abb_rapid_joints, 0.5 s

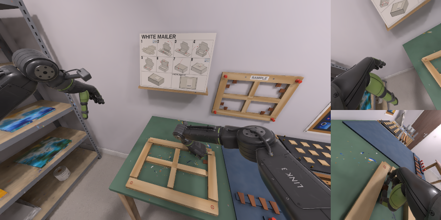R joints 85 11 -114 67 77 -100 159, 527 -166 5, 4 -4 -100, -16 -99 3, 9, tips 18 30 107, 18 63 108, 6 45 63, -11 43 56, -22 42 51. L joints 94 64 -61 103 76 -91 35, 502 331 337, 1 0 -100, -100 0 -1, 96, tips 15 12 123, 21 -106 124, 4 -106 125, -13 -107 122, -28 -104 102. Torso joints 400. Base. Camera 113 6 589, 84 4 -54, 5 -100 0
T_ROB_R: MoveAbsJ [84.6,11.1,-114.1,66.9,77.4,-99.8,158.6], vmax, fine, tool0;
T_ROB_R: g_MoveTo 8.9;
T_ROB_R: Set_thumb [18.0,29.8,106.9];
T_ROB_R: Set_index [18.4,62.6,108.2];
T_ROB_R: Set_middle [6.2,44.7,62.5];
T_ROB_R: Set_ring [-10.6,43.3,55.7];
T_ROB_R: Set_little [-22.2,42.1,51.1];
T_ROB_L: MoveAbsJ [93.9,63.8,-60.9,102.6,75.8,-91.2,34.7], vmax, fine, tool0;
T_ROB_L: g_MoveTo 96.0;
T_ROB_L: Set_thumb [15.0,12.0,123.1];
T_ROB_L: Set_index [21.1,-105.7,124.2];
T_ROB_L: Set_middle [4.0,-106.2,125.3];
T_ROB_L: Set_ring [-12.5,-106.9,121.5];
T_ROB_L: Set_little [-28.1,-104.4,102.2];
Set_torso [399.6];
Set_base [0.0,0.0,0.0];

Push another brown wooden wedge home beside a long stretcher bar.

T_ROB_R: g_MoveTo 13.5;
T_ROB_R: Set_thumb [18.1,26.7,107.0];
T_ROB_R: Set_index [18.1,65.7,108.3];
T_ROB_R: Set_middle [6.2,44.5,62.7];
T_ROB_R: Set_ring [-10.8,43.6,55.4];
T_ROB_R: Set_little [-21.5,41.3,50.9];
Set_base [0.0,-0.2,0.0];
